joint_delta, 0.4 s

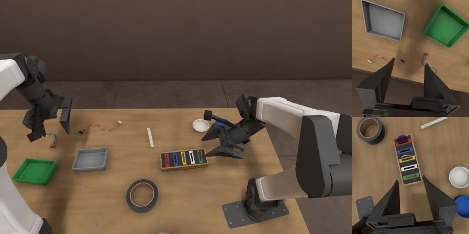R joints -8 -17 139 56 56 90, 264 -195 86, 10 54 -83, 99 -14 3, 60. L joints 1 19 81 74 90 -3, 398 296 127, 11 -1 -99, 7 100 0, 75. Camera -82 -16 645, 66 -14 -74, -21 -98 0

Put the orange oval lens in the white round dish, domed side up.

R509504501493500502496
